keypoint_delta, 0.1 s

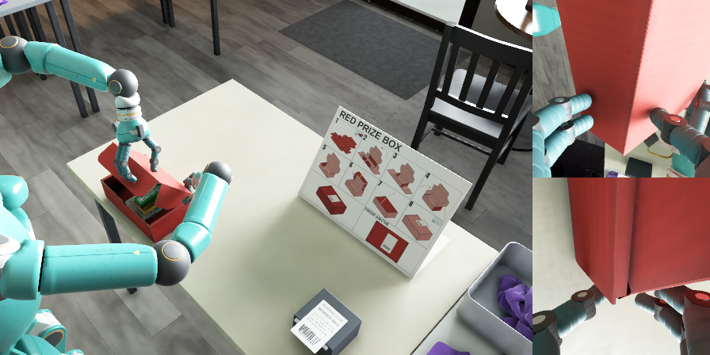R -186 1068 967, -33 82 47, -66 -55 51, 26, tips 0 -22 146, 12 21 147, -12 21 146. L -317 921 913, 12 90 -41, 67 23 71, 56, tips 0 37 145, 12 -37 146, -12 -36 147. Base. Camera 1913, 1 72 70, 100 -2 0

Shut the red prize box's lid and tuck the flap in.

R500500500502502497496497502t500499500i500500500m500500500 L498502497510500510503504503t500502500i500499500m500497500 B500500500
